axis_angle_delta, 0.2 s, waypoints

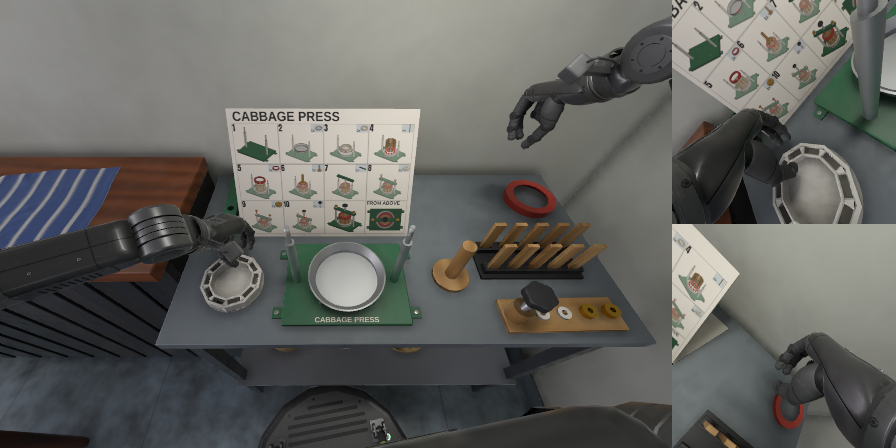R 498 -454 257, 0 0 -100, 100 5 0, 15, tips 14 32 124, 23 62 126, 7 61 125, -10 40 66, -21 40 59. L 452 142 50, -1 1 -100, -89 45 1, 34, tips 15 -22 125, 24 -72 125, 6 -71 125, -10 -40 66, -21 -39 59. Base. Head -9 49. Camera 89 -14 575, 61 -10 -78, -16 -99 1

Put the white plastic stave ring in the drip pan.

right position: 0.0 0.0 0.0; thumb: 0.0 0.0 -0.1; index: 0.0 0.0 0.0; middle: 0.0 0.0 0.0; ring: 0.0 0.0 0.0; little: 0.0 0.0 0.0
left position: 0.0 -0.1 -1.6; rotation: -0.63 -0.21 0.75 0.1; gripper: 3.4; thumb: 0.0 0.0 0.0; index: 0.0 0.0 -0.1; middle: 0.0 0.0 0.0; ring: 0.0 0.0 0.0; little: 0.0 0.0 0.0
base: 0.0 0.0 0.0
